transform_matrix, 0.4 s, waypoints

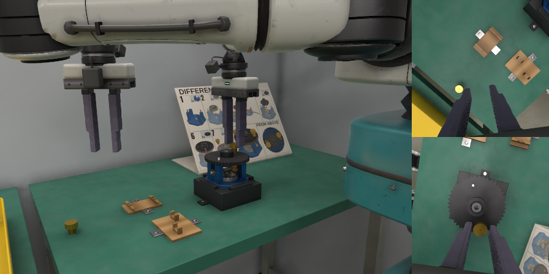R 520 21 146, -1 -1 -100, 99 13 -1, 32. L 511 360 183, 0 0 -100, -59 -80 0, 34. Base. Camera -154 526 351, 83 -51 -23, -53 -85 -1
right matrix: -0.128 0.992 -0.010 0.520 0.992 0.128 -0.013 0.021 -0.012 -0.011 -1.000 0.146; gripper: 0.032
left matrix: 0.805 -0.594 0.001 0.511 -0.594 -0.805 -0.001 0.360 0.002 0.000 -1.000 0.183; gripper: 0.034
base: 0.000 0.000 0.000

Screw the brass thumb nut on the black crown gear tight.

right matrix: -0.127 0.992 -0.002 0.519 0.992 0.127 -0.008 0.021 -0.008 -0.003 -1.000 0.146; gripper: 0.026
